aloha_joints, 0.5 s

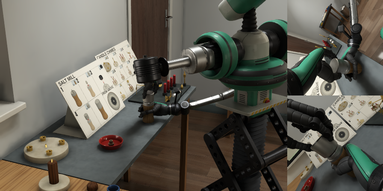R joints 30 -1 -71 65 80 14 31, 425 283 64, 1 99 -13, 100 -1 1, 0, tips 15 37 121, 21 57 123, 5 39 115, -12 51 119, -28 81 109. L joints 86 87 -100 123 100 -34 -58, 421 241 151, 34 2 -94, -23 97 -6, 48, tips 14 -15 124, 24 -77 126, 7 -77 125, -10 -43 56, -22 -42 51. Torso joints 292. Base. Camera -1098 1409 899, 75 -56 -37, -60 -80 0
[1.506, 1.515, -1.741, 2.150, 1.749, -0.595, -1.009, 0.50, 0.014, -0.015, 0.124, 0.024, -0.077, 0.126, 0.007, -0.077, 0.125, -0.010, -0.043, 0.056, -0.022, -0.042, 0.051, 0.529, -0.025, -1.248, 1.140, 1.403, 0.243, 0.546, 0.00, 0.015, 0.037, 0.121, 0.021, 0.057, 0.123, 0.005, 0.039, 0.115, -0.012, 0.051, 0.119, -0.028, 0.081, 0.109, 0.292, 0.000, 0.000, 0.000]

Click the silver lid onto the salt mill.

[1.481, 1.495, -1.754, 2.133, 1.730, -0.569, -1.009, 0.34, 0.019, -0.063, 0.106, 0.021, -0.051, 0.119, 0.005, -0.054, 0.117, -0.010, -0.043, 0.056, -0.021, -0.042, 0.051, 0.525, -0.026, -1.242, 1.142, 1.407, 0.237, 0.534, 0.00, 0.016, 0.064, 0.109, 0.020, 0.044, 0.119, 0.005, 0.037, 0.113, -0.012, 0.049, 0.118, -0.028, 0.081, 0.109, 0.292, 0.000, 0.000, 0.000]
